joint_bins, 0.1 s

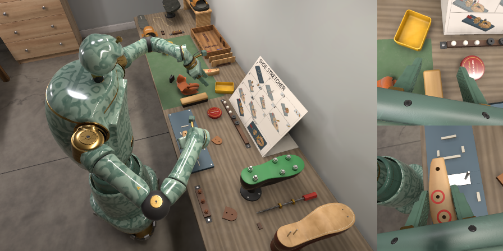R joints 84 42 -77 110 127 -82 155, 437 -63 101, -22 55 -80, 94 35 -1, 36. L joints 68 67 -51 125 85 -97 -98, 541 312 151, 58 0 -82, 0 -100 0, 60. Torso joints 230. Base. Camera 474 -766 1015, -3 66 -75, 100 -1 -4

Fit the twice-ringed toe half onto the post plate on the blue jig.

127 128 128 128 127 128 127 0 128 128 128 128 128 128 128 139 128 128 128 128
